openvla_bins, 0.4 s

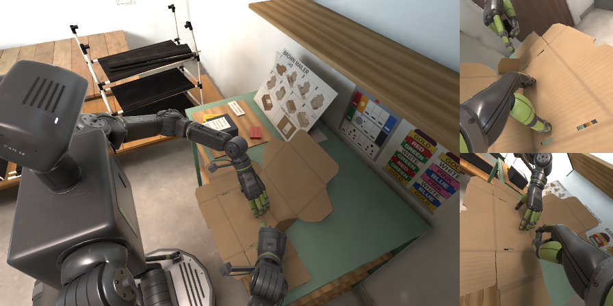R 114 279 769, 18 44 88, 13 -90 42, 0, tips 33 78 95, 28 110 122, 6 40 64, -10 38 59, -22 38 54. L 75 182 939, 12 65 75, -42 -66 63, 96, tips 15 10 123, 21 -106 124, 4 -106 125, -13 -107 122, -28 -104 102. Base. Camera 1611, -1 -68 -74

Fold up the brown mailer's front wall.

61 167 130 166 126 143 0 128 128 128 128 128 128 128 128 128 128 128 128 128 128 128 128 128 128 128 128 128 255 129 128 128 128 129 128 128 128 128 128 128 128 128 128 128 128 128 128
